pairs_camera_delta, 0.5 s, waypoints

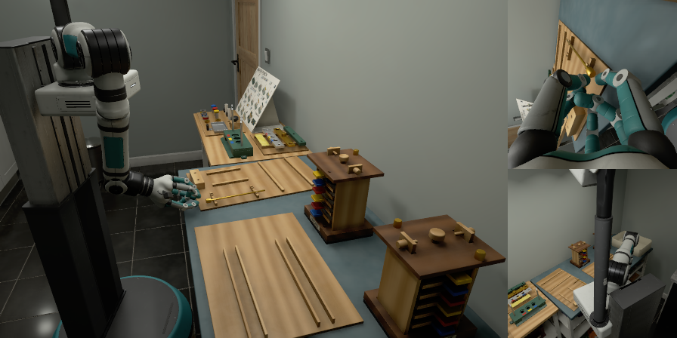R -199 97 1191, 84 26 48, -54 47 69, 21, tips 0 -19 147, 19 -6 146, -10 -13 117, -12 16 147, -17 -5 146. Base. Camera 647, -1 -90 -44

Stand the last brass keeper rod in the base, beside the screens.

position x=+40 y=+9 z=+16 rotation rx=+0.0 ry=+1.1 rz=+0.8 grip=-1 thumb thumb_x=+0 thumb_y=-1 thumb_z=-1 index index_x=-1 index_y=+0 index_z=+0 middle middle_x=+0 middle_y=+0 middle_z=+1 ring ring_x=-1 ring_y=-1 ring_z=+0 little little_x=+0 little_y=+0 little_z=+0 | base forward=+0 left=+0 turn_left=+0.0
